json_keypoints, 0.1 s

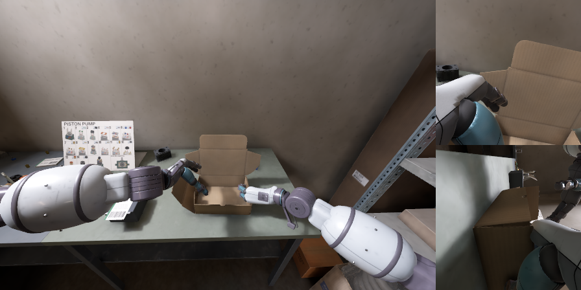R 696 -144 44, 80 15 -58, -6 98 16, 2, tips 14 47 150, 30 69 151, 4 71 155. L 653 73 170, 21 -64 -74, -95 -31 0, 119, tips 22 14 152, 30 -130 154, 5 -130 154. Base. Head 0 33. Camera 211 0 621, 84 0 -54, 0 -100 0
{"right": {"points": [599.7, -161.3, 113.4, 696.6, -154.7, 42.1, 695.3, -132.8, 45.8], "thumb": [13.9, 47.2, 149.5], "index": [30.2, 69.2, 151.2], "middle": [4.3, 70.6, 155.1]}, "left": {"points": [627.9, 149.7, 258.3, 587.1, 51.3, 169.6, 719.3, 94.1, 170.1], "thumb": [21.6, 13.9, 151.7], "index": [29.6, -129.5, 153.6], "middle": [5.4, -130.5, 154.3]}, "base": [0.0, 0.0, 0.000], "head": [-0.001, 0.575]}

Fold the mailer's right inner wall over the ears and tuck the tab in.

{"right": {"points": [601.1, -160.6, 96.9, 697.6, -152.6, 25.2, 696.2, -132.9, 28.5], "thumb": [23.9, 68.2, 141.5], "index": [29.2, 61.2, 148.2], "middle": [6.3, 55.6, 149.1]}, "left": {"points": [630.5, 149.6, 257.0, 592.0, 52.0, 168.3, 719.0, 93.2, 168.6], "thumb": [21.6, 4.9, 152.7], "index": [29.6, -123.5, 154.6], "middle": [5.4, -126.5, 154.2]}, "base": [-0.1, 0.0, 0.000]}
